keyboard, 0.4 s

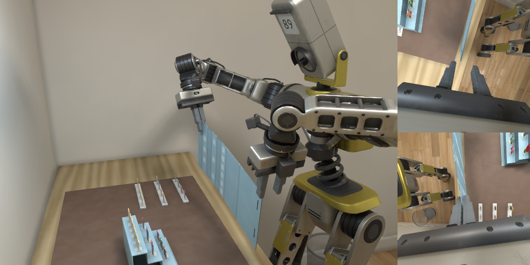R 4 312 1080, 22 92 -33, -90 7 -43, 1. L 150 354 717, -7 94 33, 94 -5 34, 32. Base. Camera 605, -1 29 96, 100 2 0

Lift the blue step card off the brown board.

R> x1 L> a17 f29 w28 e1 x9
